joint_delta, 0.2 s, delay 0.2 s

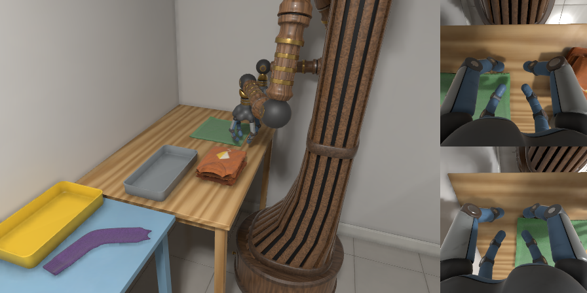R joints -31 -37 26 120 15 -86 -36, 290 -327 869, 0 0 -100, 71 70 0, 62, tips 0 -41 179, 41 0 179, 0 40 179, -42 0 178. L joints -89 -20 28 111 9 -94 17, 293 -8 869, 0 0 -100, -70 71 0, 62, tips 0 42 178, 41 0 178, 0 -40 178, -40 0 178. Torso joints 620. Base. Camera -57 1404 1580, 28 -84 -47, -94 -33 2

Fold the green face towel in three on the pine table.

R490536491471482497511494t500503499i495500499m500495499r504500500 L502542526453486506466489t500495500i495500499m500505499r505500499 B500500500
